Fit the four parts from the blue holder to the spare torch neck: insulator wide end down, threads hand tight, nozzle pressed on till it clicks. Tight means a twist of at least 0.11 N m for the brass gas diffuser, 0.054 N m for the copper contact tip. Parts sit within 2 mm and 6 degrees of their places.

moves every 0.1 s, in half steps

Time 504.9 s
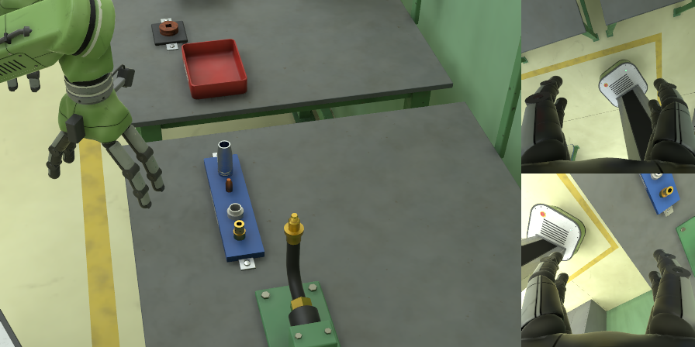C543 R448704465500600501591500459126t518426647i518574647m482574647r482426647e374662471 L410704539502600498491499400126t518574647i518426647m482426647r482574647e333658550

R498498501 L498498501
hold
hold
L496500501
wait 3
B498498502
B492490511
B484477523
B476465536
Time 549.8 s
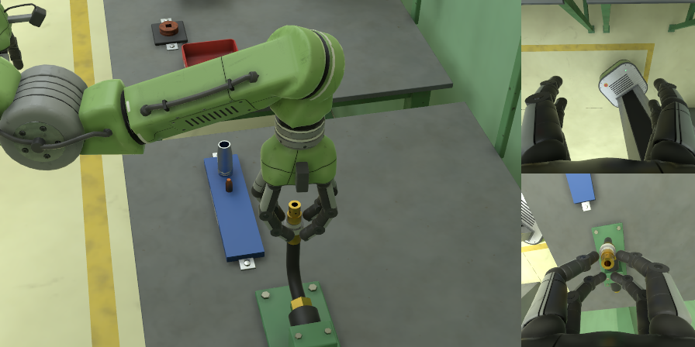C543 R515703442500600500599500516025t518479647i518520647m482513646r482487646e440657441 L401704517502600499516499401126t518574647i518426647m482426647r482574647e324659509

R512498506500390500500
R510498510500388498500i500499500
R508496512502388498500
R504496514502388500500m500501500r500499500
R502496516500390500500
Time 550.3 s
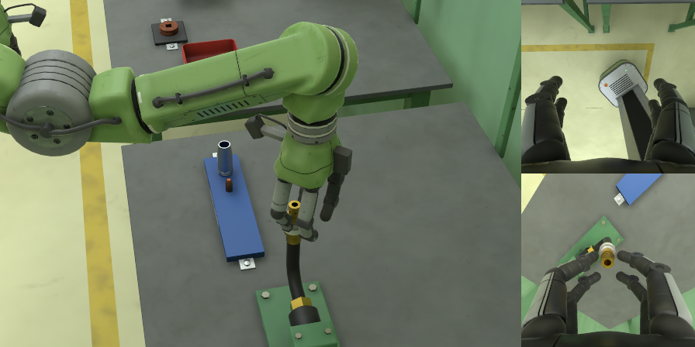C543 R518703445499600501539500592025t518479647i518521647m482520647r482480647e442653442 L401704517502600499516499401126t518574647i518426647m482426647r482574647e324659509

R500496518500390498500
R496498518500388498500
R492498516500388498500
R488498514500388500500
R486496512500388500500
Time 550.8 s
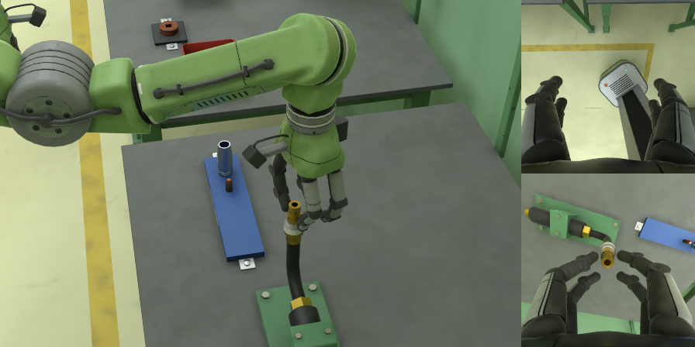C543 R518703449500600500443500582025t518479647i518521647m482521647r482480647e441651444 L401704517502600499516499401126t518574647i518426647m482426647r482574647e324659509

R484498510500390500500
R482498508500390498500t501503500i500497500m500497500r500504500
R480498506500388500500t501505500i500495500m500494500r500506500
R480498502500396500500t500505500i500495500
R486496500500434500500t500505500i500494500m500494500r500506500
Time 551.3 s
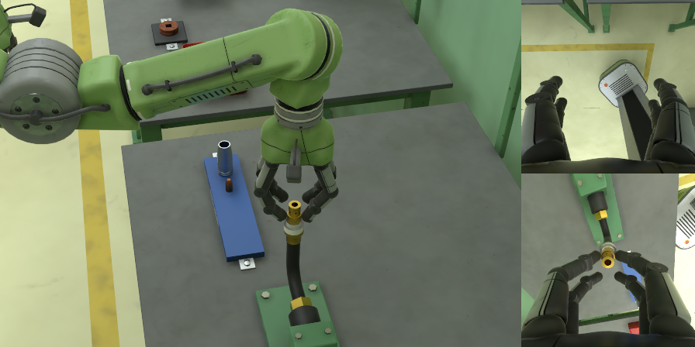C543 R514703451500600500400500498017t519483647i518517647m482516647r482484647e438652445 L401704517502600499516499401126t518574647i518426647m482426647r482574647e324659509

Rt500501500i500497500m500494500r500506500
R496498500500496500500i500500499m500494500r500506500
Ri500500499m500494499r500506499
Rm500494499r500506499
Rm500494500r500506500
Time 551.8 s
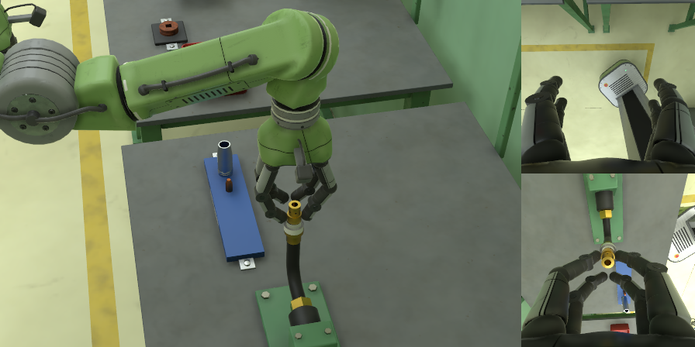C543 R514703451500600500401500487017t519483647i518517647m482508646r482492646e437652445 L401704517502600499516499401126t518574647i518426647m482426647r482574647e324659509

Rt500505498i500495498m500496498r500504498
Rt500509497i500488496m500491495r500509495
Rt500513495i500483493m500485492r500515492
R496496500i500483493r500514492
Rm500486493r500514493
hold
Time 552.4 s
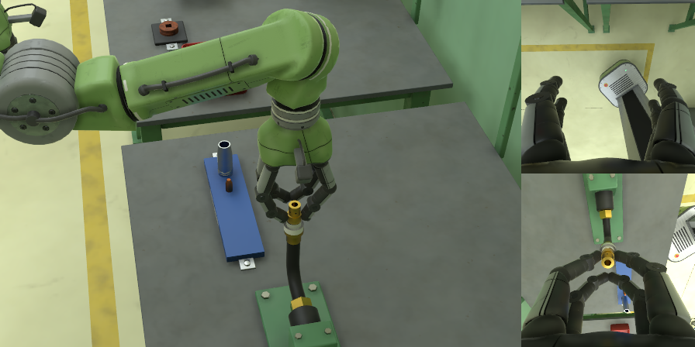C543 R514703451500600500401500487014t519485647i518515646m482506645r482495645e437652445 L401704517502600499516499401126t518574647i518426647m482426647r482574647e324659509

Rt500512495
hold
R496496500500506500500t499518492i500476489m500479488r500521488
R498496500500516500500t499521490i500472486m500475485r500525485
R502496500500534500500
R504496500500554500500m500475485r500525485
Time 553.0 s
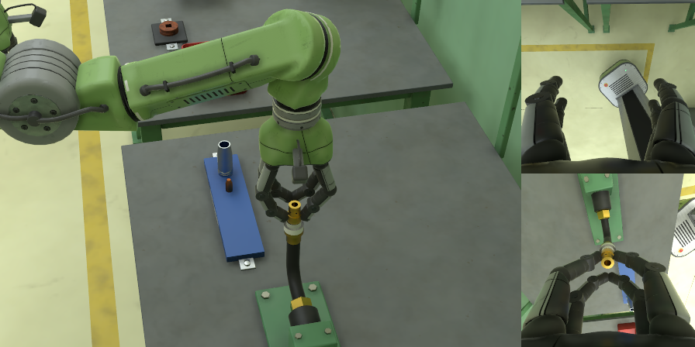C543 R514703451500600500400500499012t518486646i518514646m482505645r482495645e438652445 L401704517502600499516499401126t518574647i518426647m482426647r482574647e324659509

R508496498500578500500
R510496494500602500500
R512496492500616500500
R510496488500622500500
R506496484500624500500
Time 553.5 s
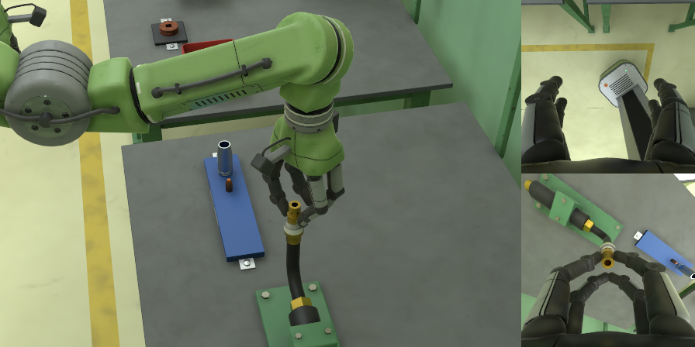C543 R518703449500600501437499578012t518486646i518514646m482505645r482495645e441652444 L401704517502600499516499401126t518574647i518426647m482426647r482574647e324659509

R502496482500624500500
R500496482498622500500
R496496482498624500500
R490496482500624500500
R486496484500622500500
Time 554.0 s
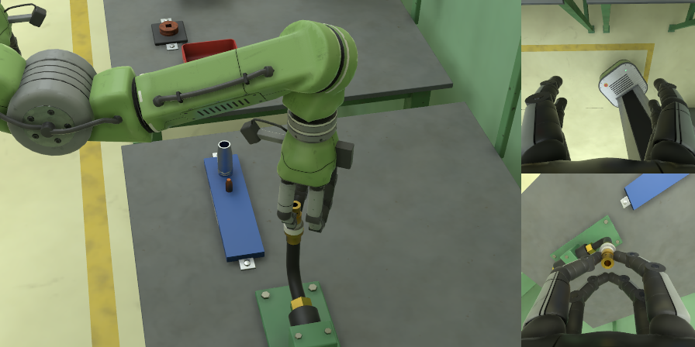C543 R518703445500600500542500591012t517486646i518514646m482505645r482495645e442654442 L401704517502600499516499401126t518574647i518426647m482426647r482574647e324659509

R484496486500622500500
R480496488500622500500t501520490i499473486
R480496492500614500500i499473486
R480496496500600500500i498472486
R484496498500578500500i498473486
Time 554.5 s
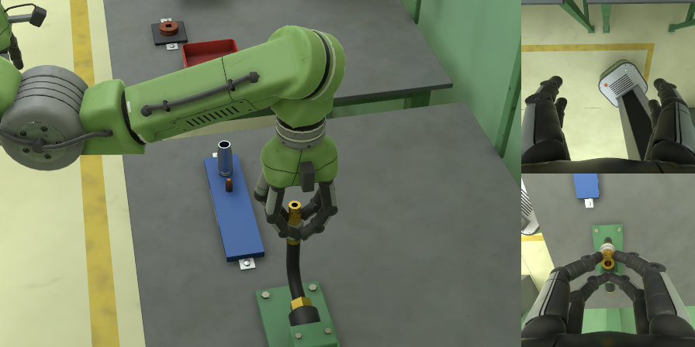C543 R514703442500600500599500510012t517487646i518514646m482505645r482495645e439659441 L401704517502600499516499401126t518574647i518426647m482426647r482574647e324659509

R488496500500558502500i498472486
R490496500500538502500i498472486
Ri498472486
Ri498472486
Ri498472486
Ri498472486
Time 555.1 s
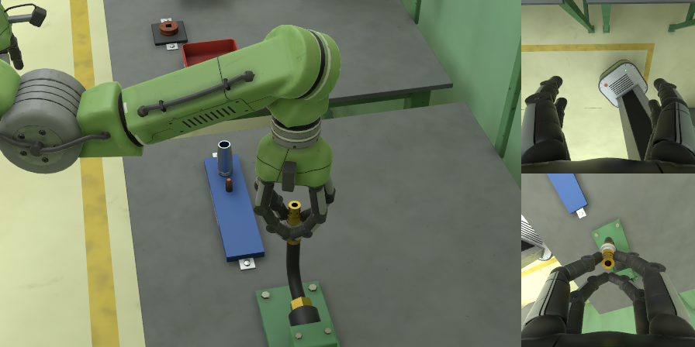C543 R513703442499600500598501481012t517487646i518514646m482505645r482495645e438659441 L401704517502600499516499401126t518574647i518426647m482426647r482574647e324659509

Rt501510496i499485494m500487493r500513493
Rt500499500i500499500m500499500r500501500
Ri500501500m500501500r500499500
Rt500498500i500501500m500501500r500499500
Rt500498500i500501500m500502500r500498500
Rt500498500i500502500m500502500r500498500
Rt501493500i500508499m500512500r500488500
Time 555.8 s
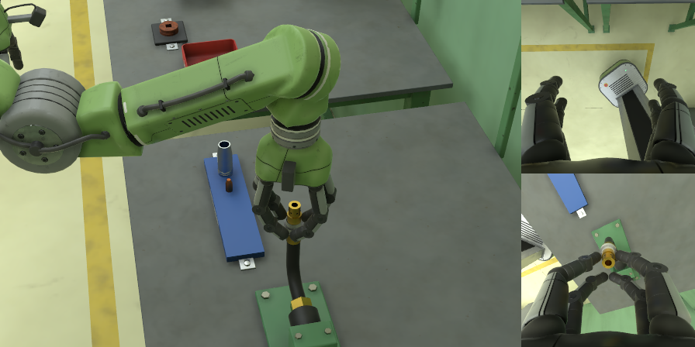C543 R513703442499600500598501481019t517483646i518518647m482509646r482492646e438659441 L401704517502600499516499401126t518574647i518426647m482426647r482574647e324659509

Rt501495500i500508499m500513500r500487500
Ri500505500m500511501r500488501
Ri500500501m500506501
hold
Ri500498500
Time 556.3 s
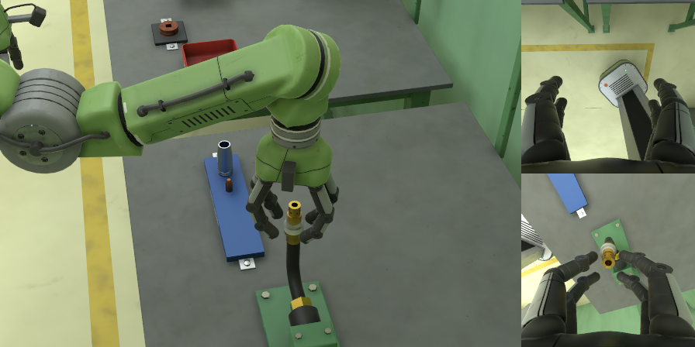C543 R513703442499600500598501481029t518478646i518523647m482521647r482479647e438659441 L401704517502600499516499401126t518574647i518426647m482426647r482574647e324659509

R496486500m500501500
R496464500
R496450502502490498500
R494446506502474498500
R490458514500446500500
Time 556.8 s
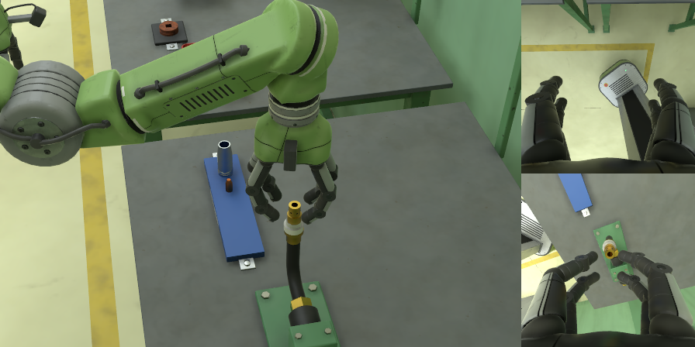C543 R513693443501600501600499494028t518478646i518522647m482522647r482479647e439657441 L401704517502600499516499401126t518574647i518426647m482426647r482574647e324659509

R486476522500416500500
R484492526500398500500
R484498530500388500500
R484498530498384500500t500501500i500498500m500498500r500502500
R484498530500384500500t500506498i500491497m500491497r500509497
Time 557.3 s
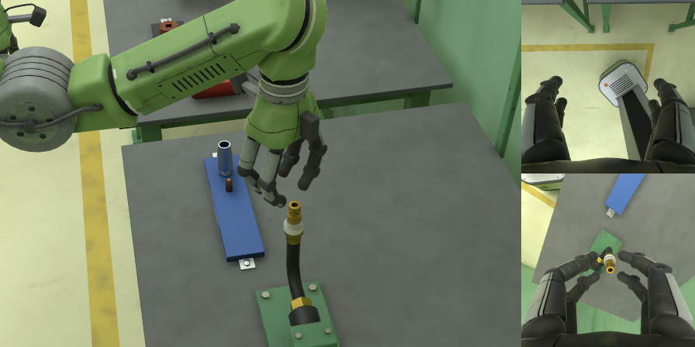C543 R509692450500600500563500578027t518479646i518521647m482521647r482479647e436654444 L401704517502600499516499401126t518574647i518426647m482426647r482574647e324659509

R484498528500384500500t500502500i500498500m500498500r500502500
R482498528500384500500t500504499i500494498m500494498r500506498
R482498528500384500500t500508498i500488496m500488496r500512496
R484496530500384500500t500499501i500501501m500502501r500498501
R484500530500384500500
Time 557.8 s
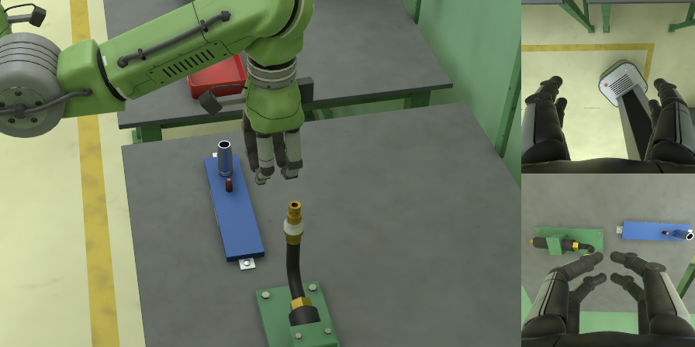C543 R506692458500600500464500593012t518485645i518513644m482513645r482488645e433651448 L401704517502600499516499401126t518574647i518426647m482426647r482574647e324659509

R482506532500384500500i500508503
R480512536500384500500
R478520540500384500500
R478528542500384500500
R476536544502384500500
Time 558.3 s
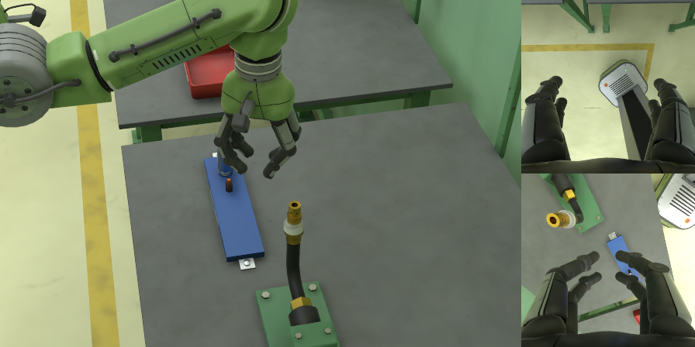C543 R501698468499600500401499515022t518481647i518519646m482519647r482481647e428650452 L401704517502600499516499401126t518574647i518426647m482426647r482574647e324659509

R476542546502384500500
R474546548502384498500
R474548550500386498500
R474550550500386498500
R474550550502384498500
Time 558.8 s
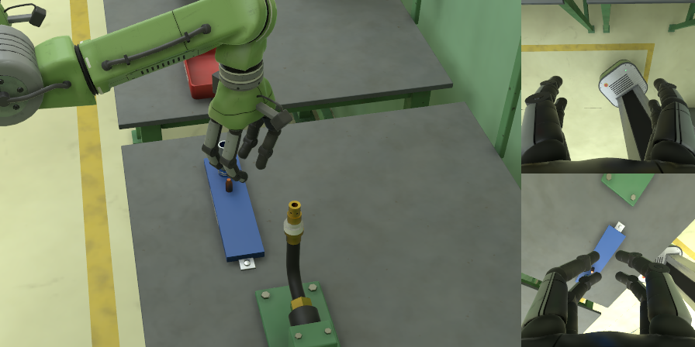C543 R496711481500600500438500422022t518481647i518519646m482519647r482481647e423654456 L401704517502600499516499401126t518574647i518426647m482426647r482574647e324659509

R472552550502384500500
R474550550502384500500
R474550550502384498500
R476548550502386498500
R476548548500392498500
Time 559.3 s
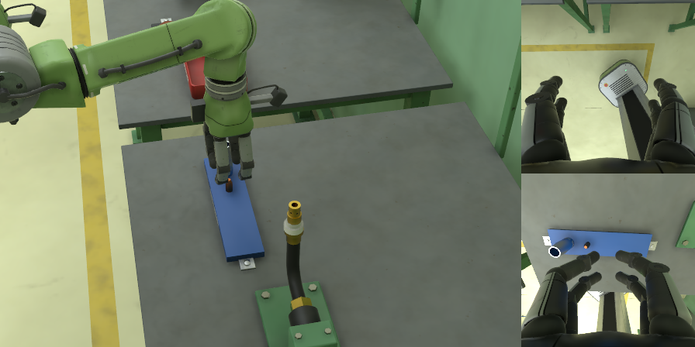C543 R490724494499600500536500407022t518481647i518519646m482519647r482481647e420656461 L401704517502600499516499401126t518574647i518426647m482426647r482574647e324659509

R478542542500404498500
R480532534502420498500
R484524524502440500500
R490516516502460500500
R494508510502478500500
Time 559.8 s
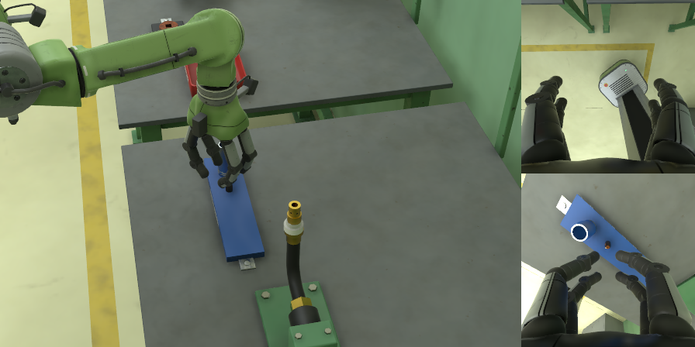C543 R486732501499600500581501442022t518481647i518519646m482519647r482481647e419657465 L401704517502600499516499401126t518574647i518426647m482426647r482574647e324659509

hold
R498498500500498498500
hold
hold
hold
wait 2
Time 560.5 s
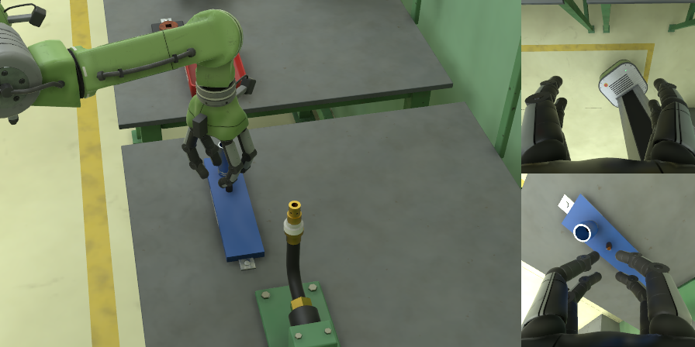C543 R486732502500600501583500444022t518481647i518519646m482519647r482481647e419658465 L401704517502600499516499401126t518574647i518426647m482426647r482574647e324659509

R498516500
R500532500
R500538500
R500532500500502500500t500503500i500498500m500497500r500503500
R498528500t500505500i500496500m500495500r500505500
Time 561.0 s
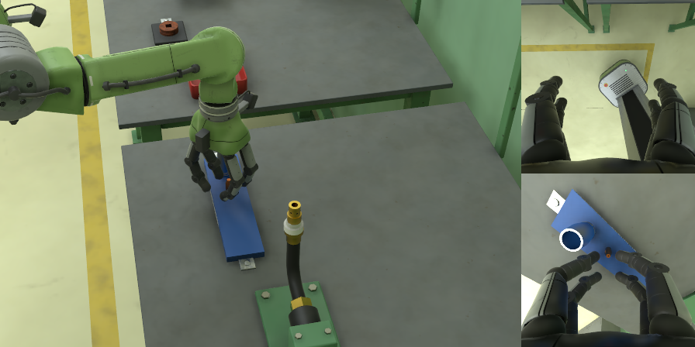C543 R487740502500600500582500443020t518482647i518518646m482518647r482482647e421659466 L401704517502600499516499401126t518574647i518426647m482426647r482574647e324659509

R498520500t500505500r500505500
R498510500t500505500i500495500m500495500r500505500
Rt500505500i500495500m500495500r500505500
Rt500505500m500495500r500505500
Rt500501500i500499500m500495500r500505500
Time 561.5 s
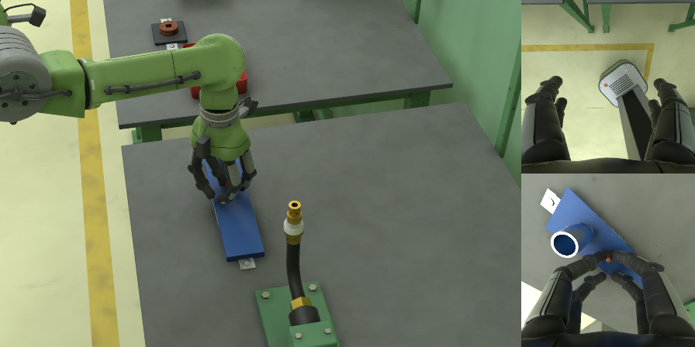C543 R487743502500600500582500443009t518488647i518513647m482511647r482490647e421660466 L401704517502600499516499401126t518574647i518426647m482426647r482574647e324659509

Ri500500499m500495500r500505500
Rm500495500r500505500
Rt500504499i500496499m500498499r500502499
Rt500507497i500491497m500494496r500506496
Rt500510496i500486495m500489494r500511494
Rt500510495i500485494m500488494r500512494
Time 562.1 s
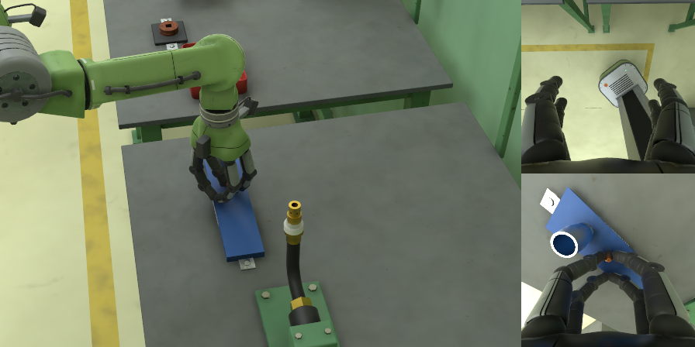C543 R487743502500600500582500443008t518489647i518513647m482506646r482494646e421660466 L401704517502600499516499401126t518574647i518426647m482426647r482574647e324659509

Rm500489495
hold
hold
R496486500
R498472498
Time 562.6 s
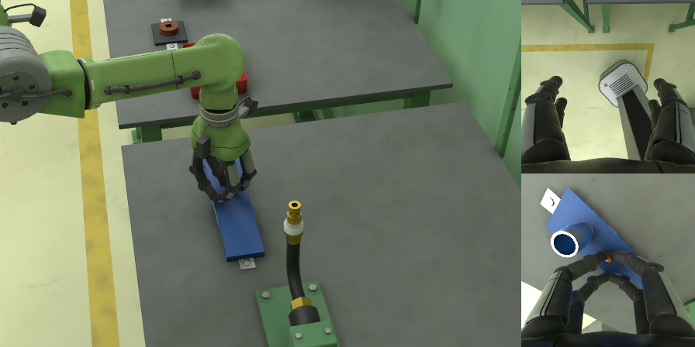C543 R487742502500600500582500443007t518490646i518513646m482506645r482495645e421660466 L401704517502600499516499401126t518574647i518426647m482426647r482574647e324659509

R500458494
R500450488500504500500
R506438472498510500500
R514426456498516500500
R520416444500520500500
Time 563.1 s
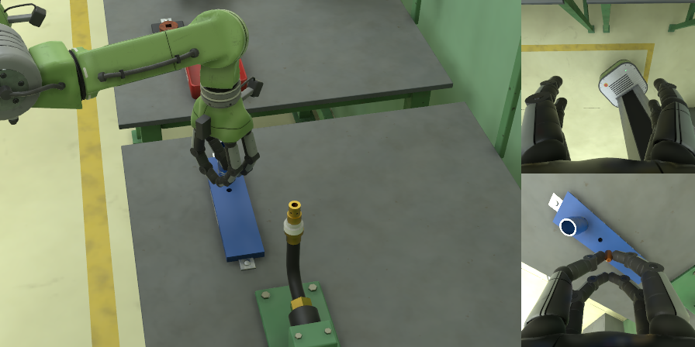C543 R489728496500600500578500438007t518490646i518513646m482506645r482495645e419657462 L401704517502600499516499401126t518574647i518426647m482426647r482574647e324659509

R520410436500522502500
R520406432498522502500
R522406432498522502500
R524410428498524502500
R526414426498526500500
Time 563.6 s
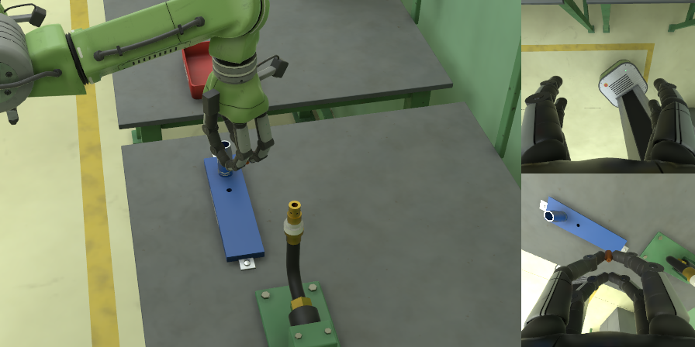C543 R495705479500600500564500423007t518490646i518513646m482506645r482495645e421648455 L401704517502600499516499401126t518574647i518426647m482426647r482574647e324659509

R526422418498528500500
R528432410500528502500
R532448404500528502500
R532464404498528500500
R528478412498524500500
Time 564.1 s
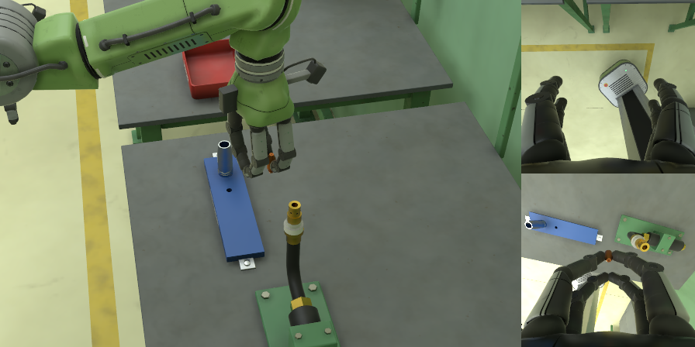C543 R503690456500600500543501410007t518490646i518513646m482506645r482495645e427639447 L401704517502600499516499401126t518574647i518426647m482426647r482574647e324659509

R522490428498520500500
R514504452500514500500
R506514474500508498500
R500510488
hold
